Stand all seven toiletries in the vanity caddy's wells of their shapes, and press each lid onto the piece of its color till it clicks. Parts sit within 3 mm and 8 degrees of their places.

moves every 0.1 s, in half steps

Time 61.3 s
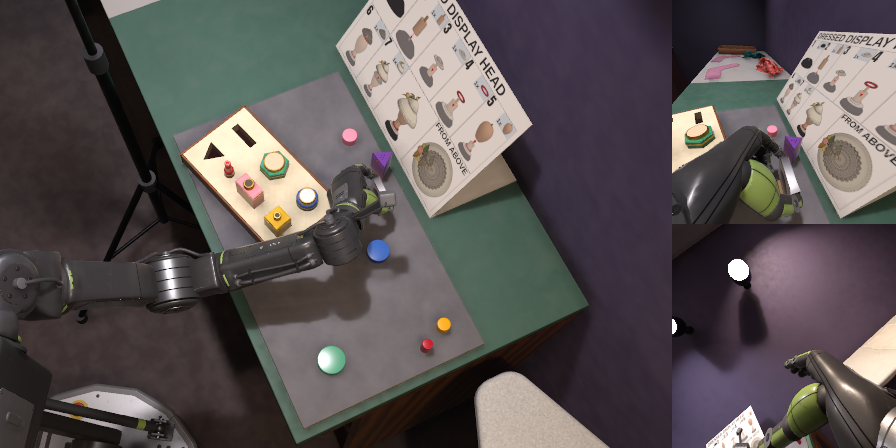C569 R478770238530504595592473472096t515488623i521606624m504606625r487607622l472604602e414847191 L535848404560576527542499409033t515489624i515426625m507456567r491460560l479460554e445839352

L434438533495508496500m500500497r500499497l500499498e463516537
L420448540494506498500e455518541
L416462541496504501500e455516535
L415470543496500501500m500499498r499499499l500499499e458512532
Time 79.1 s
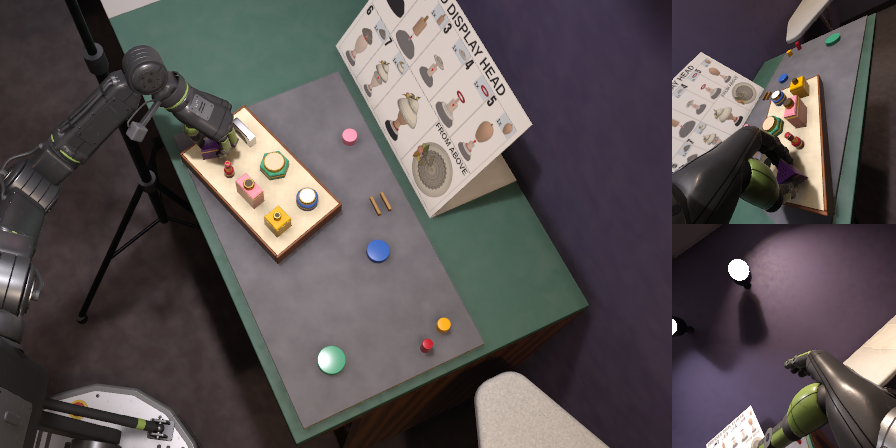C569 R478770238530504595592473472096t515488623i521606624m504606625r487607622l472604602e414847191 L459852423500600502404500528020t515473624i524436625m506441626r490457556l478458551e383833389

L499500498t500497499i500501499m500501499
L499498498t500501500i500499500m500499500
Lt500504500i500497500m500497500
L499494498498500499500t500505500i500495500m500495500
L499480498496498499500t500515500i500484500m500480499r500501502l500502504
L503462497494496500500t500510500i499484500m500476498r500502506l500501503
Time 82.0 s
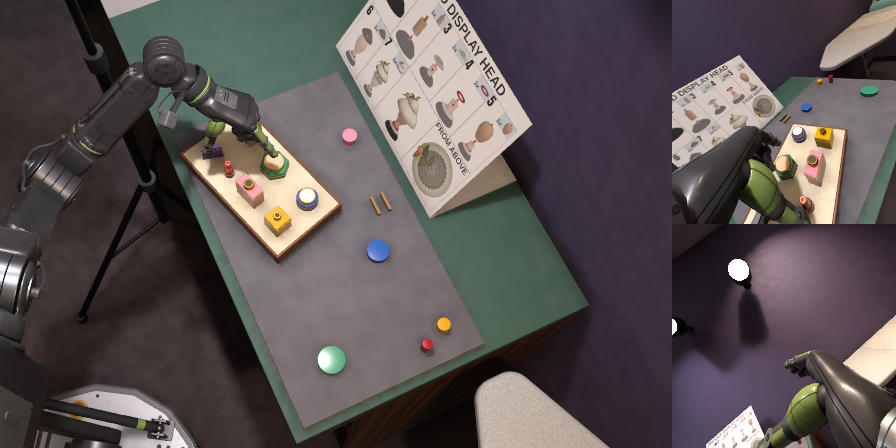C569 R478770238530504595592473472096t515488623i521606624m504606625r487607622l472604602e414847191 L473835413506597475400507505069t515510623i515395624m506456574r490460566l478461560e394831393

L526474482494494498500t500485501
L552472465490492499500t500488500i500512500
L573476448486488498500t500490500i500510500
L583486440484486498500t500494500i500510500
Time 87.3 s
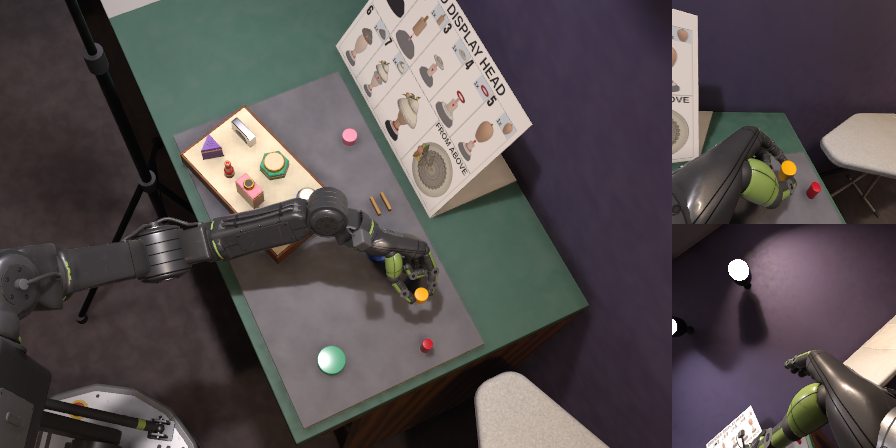C569 R478770238530504595592473472096t515488623i521606624m504606625r487607622l472604602e414847191 L552845353533564431409502458008t515468624i515434625m506456568r490460560l479460555e441837364

L418458548500512500500m500500497r500499497l500499498
L416464549500512500500
L414470548498512499500m500500497r500499498l500499498
L411474550498512499500
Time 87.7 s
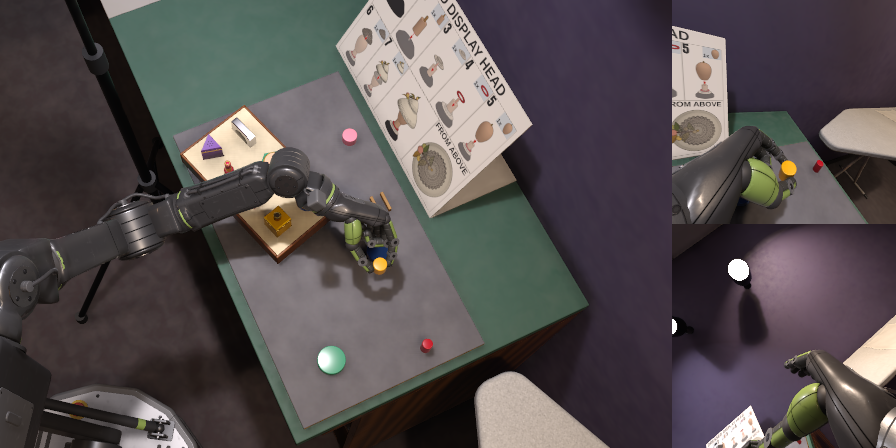C569 R478770238530504595592473472096t515488623i521606624m504606625r487607622l472604602e414847191 L531837365527564428406502467008t515468624i515435625m507456564r490459557l479459552e428838375

L411478550500512500500m500499498r499499498l500499498
L411482552500512500500
L411486552500512500500
L411490552500512500500
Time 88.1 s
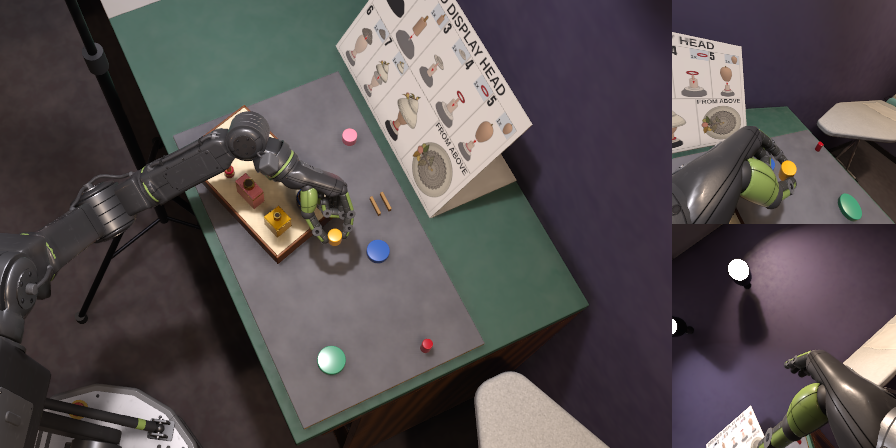C569 R478770238530504595592473472096t515488623i521606624m504606625r487607622l472604602e414847191 L512834376521565426403503475008t515468624i515435625m507455563r490458556l478458551e415838383

L411494550500512500500
L412500548500512500500
L417508545498510499500
L433520537498508499500
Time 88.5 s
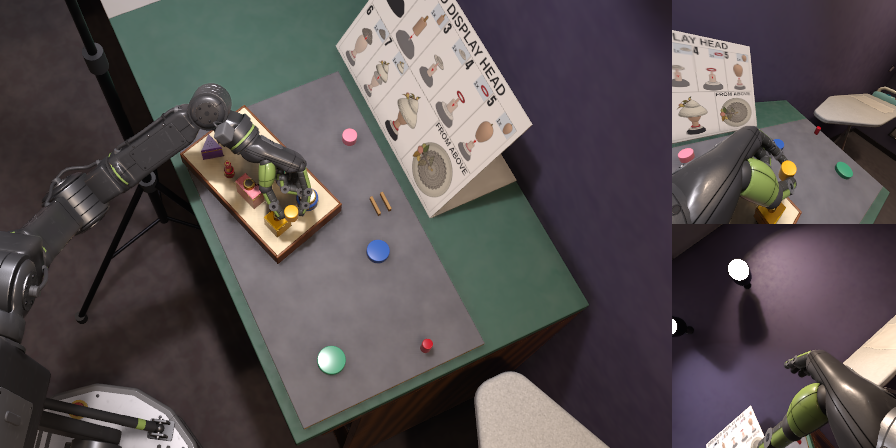C569 R478770238530504595592473472096t515488623i521606624m504606625r487607622l472604602e414847191 L494835386515564425402503483008t515468624i515435625m507455563r490458556l478458551e403838386

L451528526500508500500
L473526513
L491520504
L498510499
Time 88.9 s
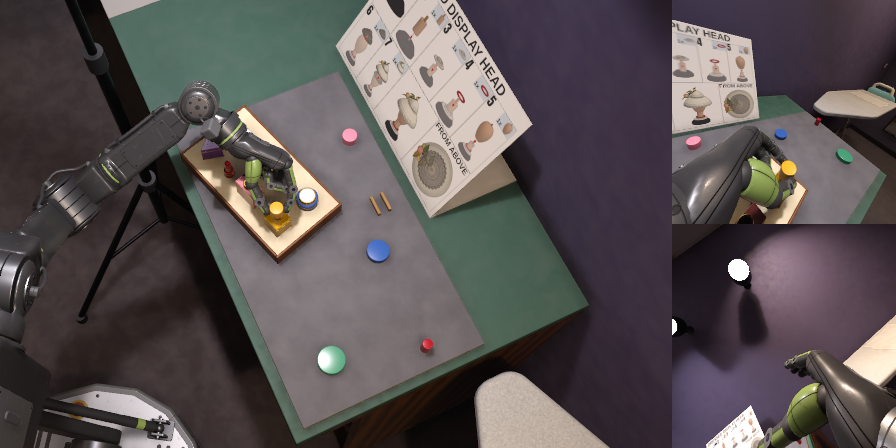C569 R478770238530504595592473472096t515488623i521606624m504606625r487607622l472604602e414847191 L489840389513564425401503485008t515468624i515435625m507455563r490458556l478458551e399839385

L499504498
hold
hold
hold
L498504499
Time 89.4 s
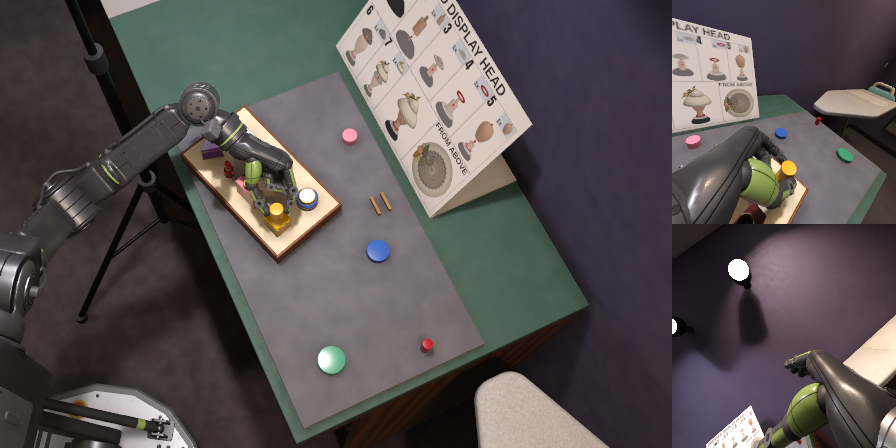C569 R478770238530504595592473472096t515488623i521606624m504606625r487607622l472604602e414847191 L489841389513565425401503485008t515468624i515435625m507455563r490458556l478458551e399839385

L498508499
L498510499
L499508498
L499512498
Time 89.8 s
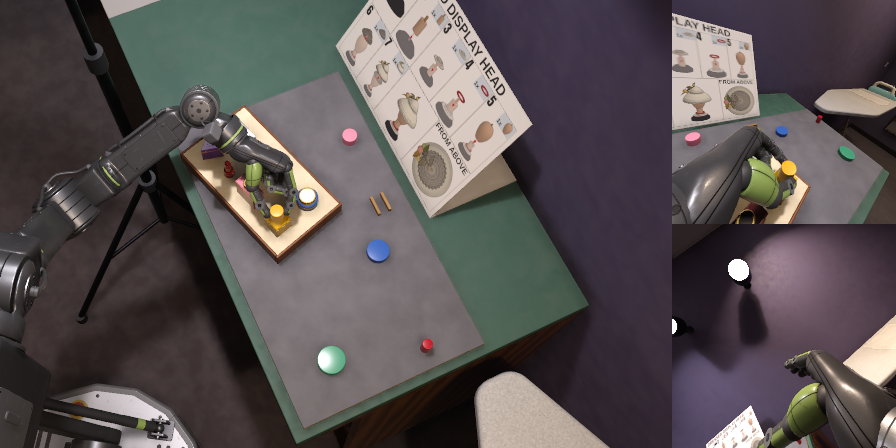C569 R478770238530504595592473472096t515488623i521606624m504606625r487607622l472604602e414847191 L489844389513564425401503485008t515468624i515435625m507455563r490458556l478458551e399840384

L499516498
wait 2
L498498499
Lt500485496r500499500
Lt500489497i502511497
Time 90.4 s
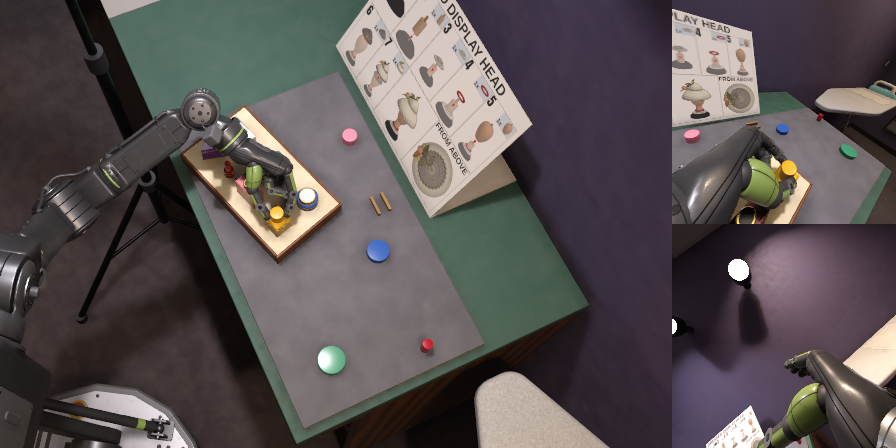C569 R478770238530504595592473472096t515488623i521606624m504606625r487607622l472604602e414847191 L489846389513564425401503485008t515468624i515435624m507455563r490458556l478458551e398840384

L499496498t500496499i501504499
Lt500501500i500499500r500501500
L499494498t500503500i500497500
L499490498t500505500i500495500
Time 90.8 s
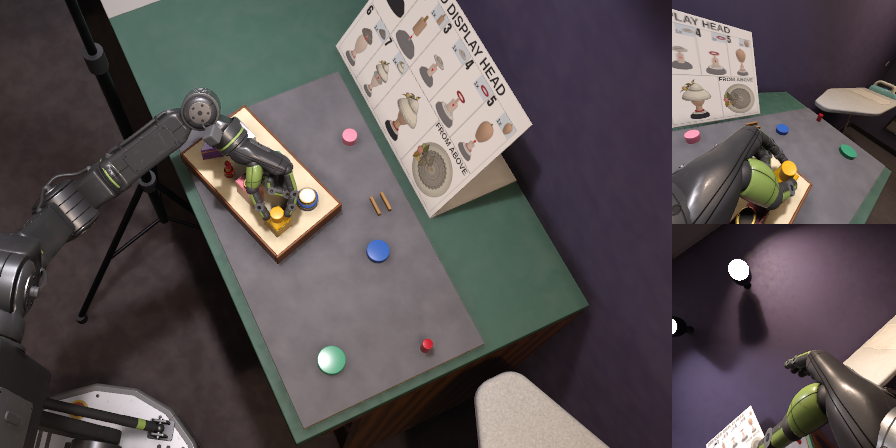C569 R478770238530504595592473472096t515488623i521606624m504606625r487607622l472604602e414847191 L489845389513564425401503485012t515470624i515432625m507455563r490458556l478458551e398840384

L502476499502496501500t500521500i500482500m500501505r500501504l500501504
L511460497504492501500t500524500i500480500m500502507l500501503e510498503
L542454491506484502500i500485500m500502508r500501507l501502506e526494505
L575460486507476504500t500509500m500500506l500501503
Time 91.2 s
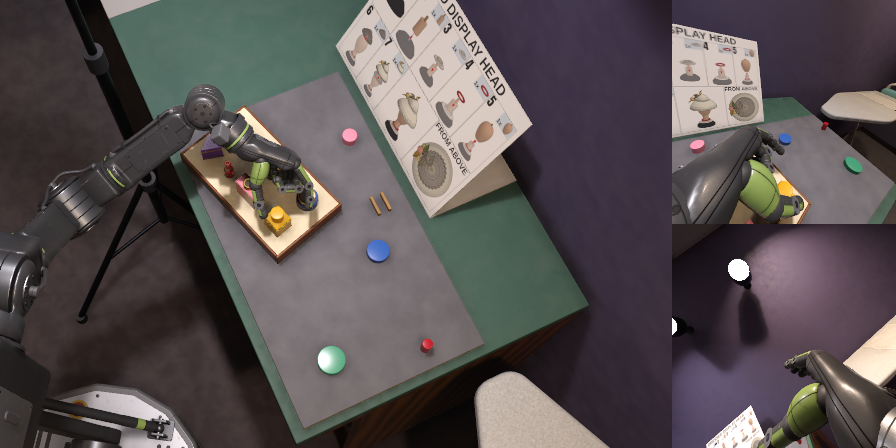C569 R478770238530504595592473472096t515488623i521606624m504606625r487607622l472604602e414847191 L496838388519567428403502476044t515493624i515412625m507457571r490460562l478460556e401839385

L594478485507472504500m500499504r500501503l500500503
L600496485507470504500r500500502l500500502
L598514484510470503500r500500502
L594528483510472503500m500500501
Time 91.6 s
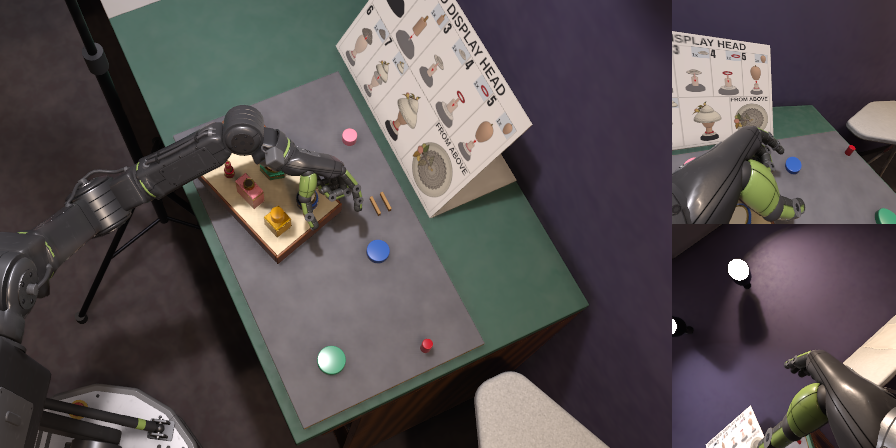C569 R478770238530504595592473472096t515488623i521606624m504606625r487607622l472604602e414847191 L518839385531572438410501456046t515495624i515412625m507456573r490460565l478460558e413837385

L584546482507472504500r500500502l501500501
L571558485507472504500
L547562488508476502500
L523556492508482502500l500501501
